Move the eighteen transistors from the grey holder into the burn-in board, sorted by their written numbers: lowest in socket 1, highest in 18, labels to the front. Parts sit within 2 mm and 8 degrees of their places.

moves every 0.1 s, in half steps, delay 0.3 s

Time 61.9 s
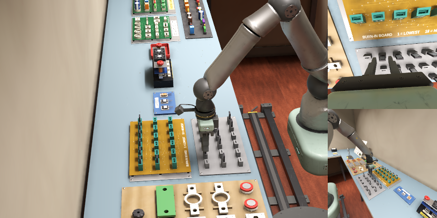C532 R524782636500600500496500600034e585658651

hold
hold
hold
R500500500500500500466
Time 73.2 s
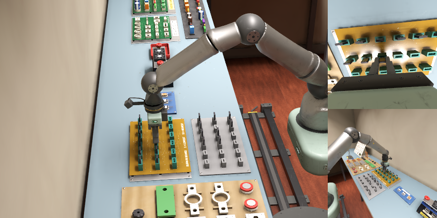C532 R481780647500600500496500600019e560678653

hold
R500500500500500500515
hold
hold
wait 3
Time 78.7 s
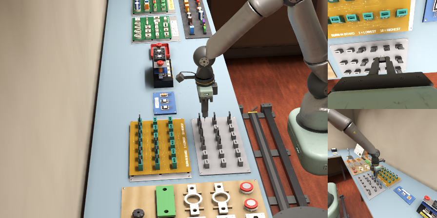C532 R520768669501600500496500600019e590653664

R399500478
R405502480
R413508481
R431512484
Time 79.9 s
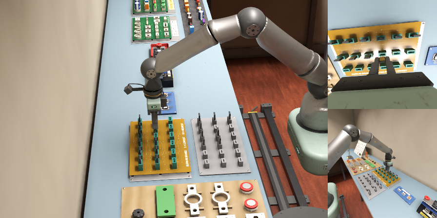C532 R480773660500600500496500600019e561675659

hold
R502508501
R502518501
R502524501
R500524500
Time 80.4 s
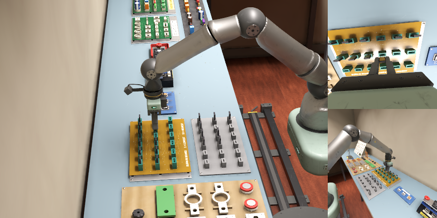C532 R480774660500600500496500600019e561675659

R500520500
R500514500
R500510500
R500508500
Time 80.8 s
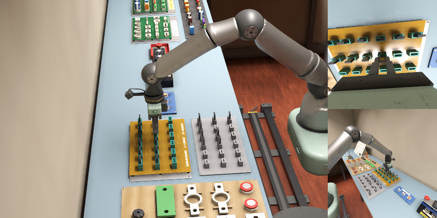C532 R480779660500600500496500600019e560677658

hold
hold
hold
R500500500500500500515
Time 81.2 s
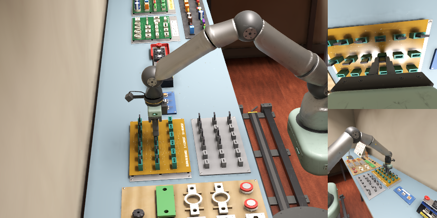C532 R480781660500600500496500600019e559677658

hold
hold
hold
R500490500
R500474500
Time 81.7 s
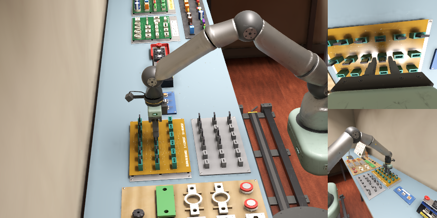C532 R480781660500600500496500600034e559677658

R502468501
R507472503
R524482509
R547492518
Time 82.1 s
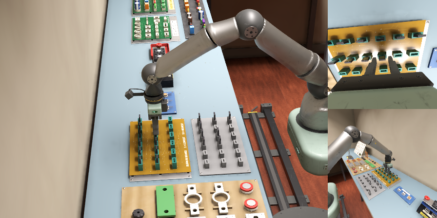C532 R481776660500600500496500600034e561675659

R566498528
R581498534
R591498537
R592500540
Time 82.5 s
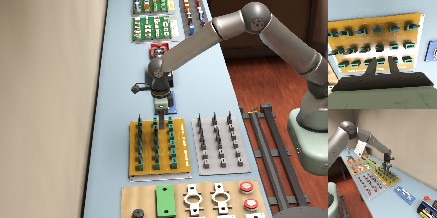C532 R490774664500600500496500600034e568668660

R590500539
R591500537
R591500537
R591500537
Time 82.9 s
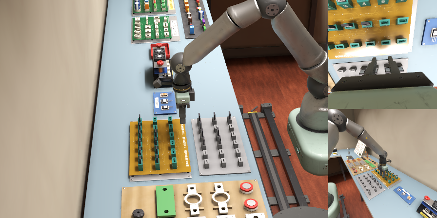C532 R510774672500600500496500600034e580658665

R591500535
R591500537
R585502535
R576506531
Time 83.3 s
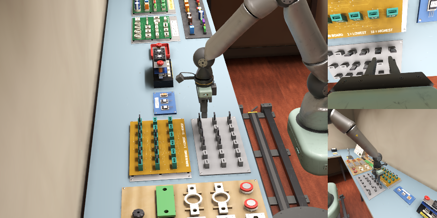C532 R530774680499600500496500600034e594651669

R561514526
R544522519
R525526512
R511526504
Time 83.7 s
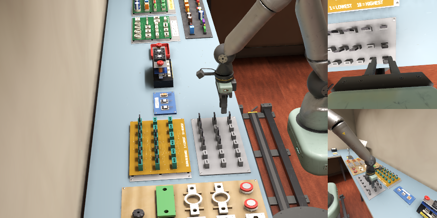C532 R545775687499600500496500600034e602648671

R504524501
R502520501
R500514500
R500508500
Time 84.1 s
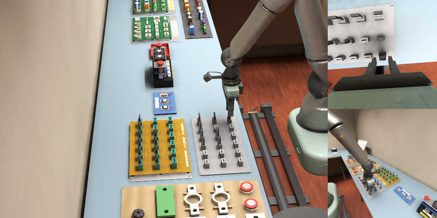C532 R551780689500600500496500600034e602648672

hold
hold
hold
R498500499500500500466
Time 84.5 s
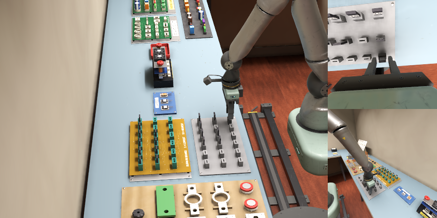C532 R551783689500600500496500600034e599649673

hold
hold
hold
R500492500
R500480500
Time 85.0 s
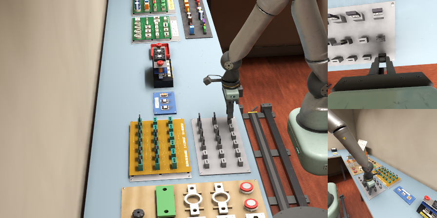C532 R551783689500600500496500600019e599649673

R500464500
R500448500
R492448499
R478458496
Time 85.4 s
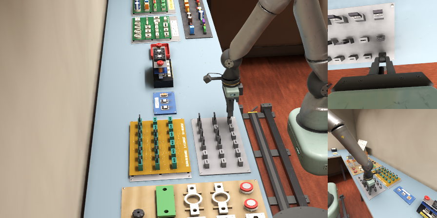C532 R550779689500600500496500600019e603648672

R455472489
R434486483
R415496480
R403498480
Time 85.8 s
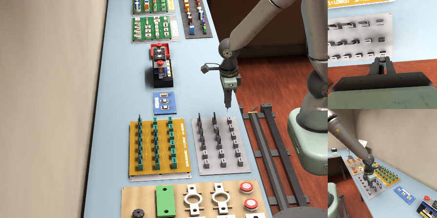C532 R547770688500600500496500600019e609647672

R399500478e426528482
R397502477
R398500476
R399500478
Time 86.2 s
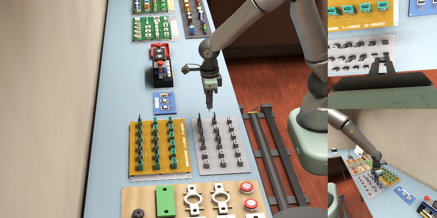C532 R528768684501600500496500600019e597650670

R399500478
R397500477
R404502478
R414508479
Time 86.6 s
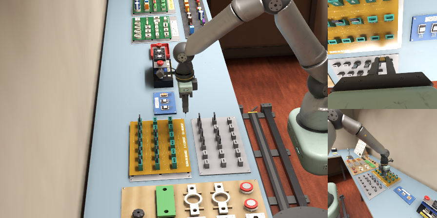C532 R503768678501600500496500600019e577660666

R431512484
R452516490
R472514494
R486514497
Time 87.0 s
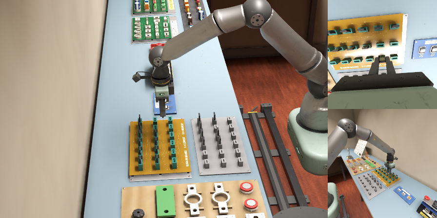C532 R485769674500600500496500600019e567669665

R494510500
R497506501
hold
hold
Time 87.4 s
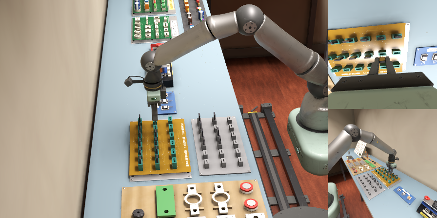C532 R479773673500600500496500600019e560675664

hold
R502510501
R502520501
R502524501
R502522501
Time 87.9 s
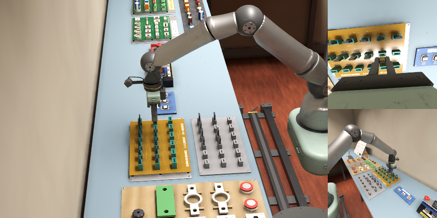C532 R479773673500600500496500600019e560675664

R500520500
R498516499
R500510500
R500506500
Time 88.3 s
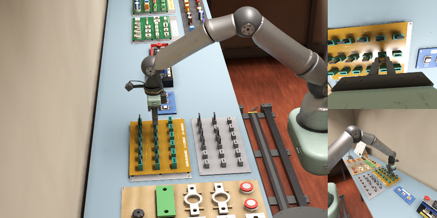C532 R480778673500600500496500600019e559677664

R500504500
hold
hold
R500500500500500500515
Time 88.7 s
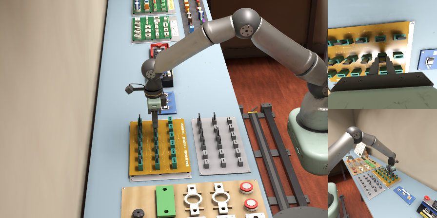C532 R480781673500600500496500600019e558678664

hold
hold
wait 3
R500496500
R500482500
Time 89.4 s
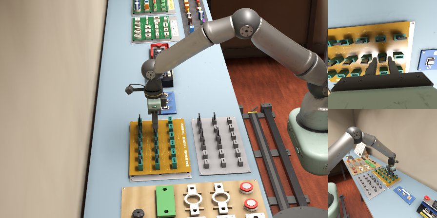C532 R480781673500600500496500600034e558678664

R502470501
R507470503
R516476504
R539488511
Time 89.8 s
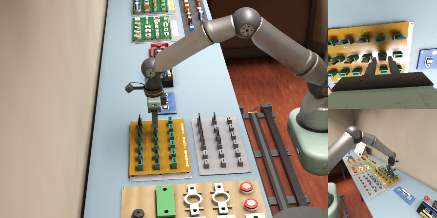C532 R480777673500600500496500600034e559676664

R564494516
R585498524
R597500527
R601500526
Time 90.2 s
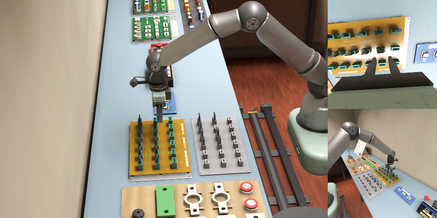C532 R488774675500600500496500600034e566669665

R603498527
R602498529
R601500528
R591506525
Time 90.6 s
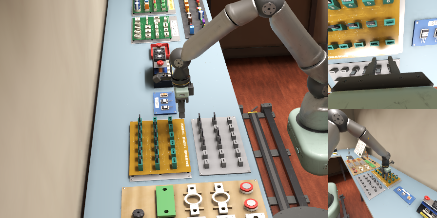C532 R507774680499600500496500600034e576661667

R579512522
R558518516
R537522510
R519526505
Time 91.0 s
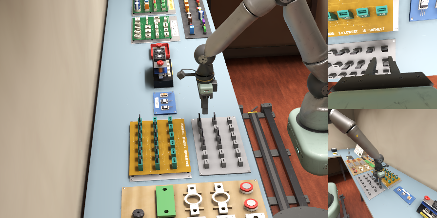C532 R530775687499600500496500600034e592652671

R509528504
R502524501
R500516500
R500510500
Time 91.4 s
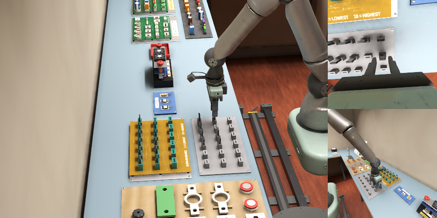C532 R536781688500600500496500600034e592652672

R500506500
hold
hold
hold
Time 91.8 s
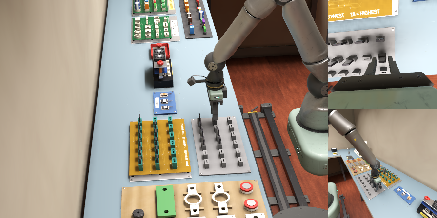C532 R536783688500600500496500600034e589653672

R500500500500500500466
hold
hold
hold
R500492500
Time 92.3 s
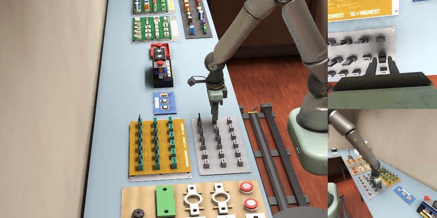C532 R536783688500600500496500600019e589653672

R500478500
R500462500
R500448500
R492448499
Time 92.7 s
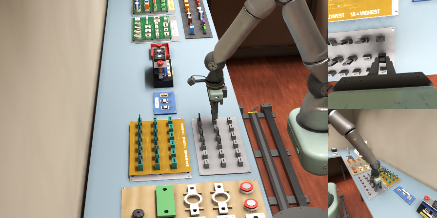C532 R536782688500600500496500600019e590653672

R479458498
R458474499
R434484498
R418494496
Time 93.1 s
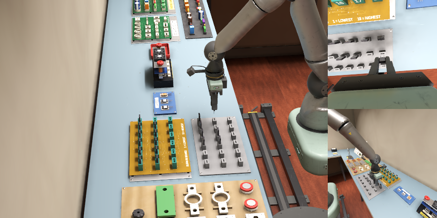C532 R534771688500600500496500600019e598650671

R408498494e434532487
R403500495
R403502497
R404502499
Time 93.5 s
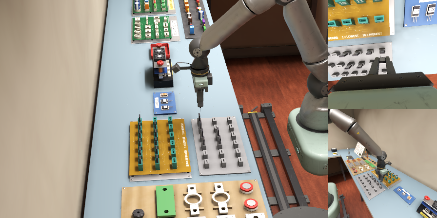C532 R517768688500600500496500600019e586655670

R403500495
R408502494
R418506496
R434512498
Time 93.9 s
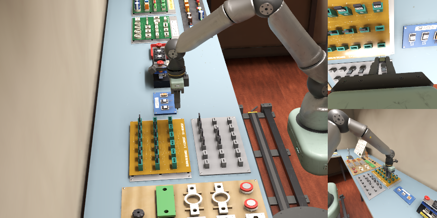C532 R495768687501600500496500600019e572664669

R455516500
R472516500
R487514499
R496510499
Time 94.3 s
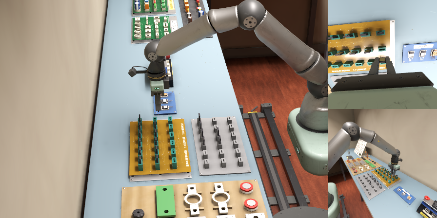C532 R482770686500600500496500600019e563672670

R500506500
R500504500
hold
hold
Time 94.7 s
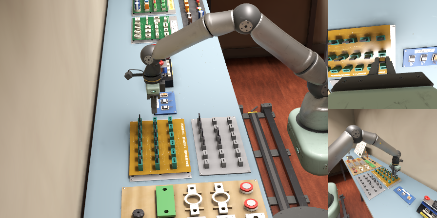C532 R479773686500600500496500600019e559676670

hold
R500508500
R500518500
R500524500
R500524500
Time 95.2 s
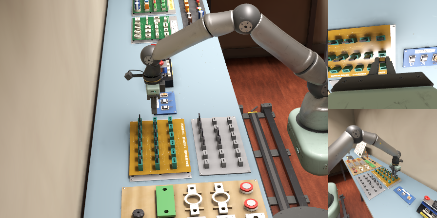C532 R479773686500600500496500600019e559676670

R500520500
R500516500
R500512500
R500508500
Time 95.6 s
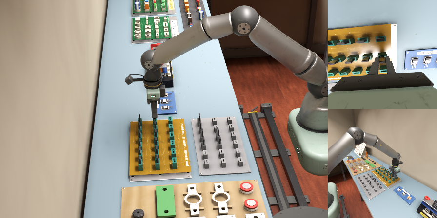C532 R479779686500600500496500600019e557678670

hold
hold
hold
R500500500500500500515
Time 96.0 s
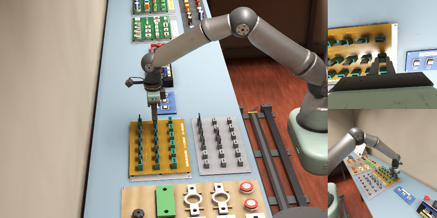C532 R479781686500600500496500600019e557679670

hold
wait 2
R500490500
R500474500
R503466499
